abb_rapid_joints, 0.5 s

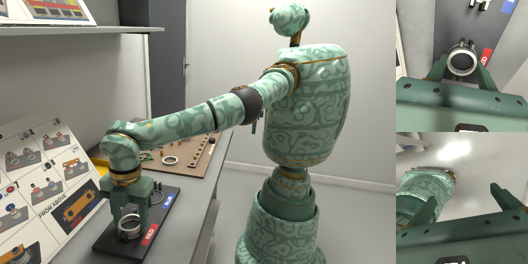R joints -7 13 5 135 121 164 96, 286 -295 768, 0 -1 -100, 28 -96 1, 110. L joints 95 92 -102 47 129 -93 -92, 272 778 896, 0 0 -100, -96 -27 0, 57. Torso joints 287. Base. Camera -87 1119 1331, 43 -81 -39, -88 -48 3
T_ROB_R: MoveAbsJ [-7.3,13.0,5.1,134.7,121.0,163.8,95.8], vmax, fine, tool0;
T_ROB_R: g_MoveTo 110.0;
T_ROB_L: MoveAbsJ [94.6,92.0,-101.6,47.4,129.4,-93.4,-92.3], vmax, fine, tool0;
T_ROB_L: g_MoveTo 56.9;
Set_torso [287.0];
Set_base [0.0,0.0,0.0];

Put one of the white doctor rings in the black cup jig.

T_ROB_L: MoveAbsJ [94.1,92.0,-102.1,47.7,129.6,-92.3,-92.5], vmax, fine, tool0;
T_ROB_L: g_MoveTo 46.9;
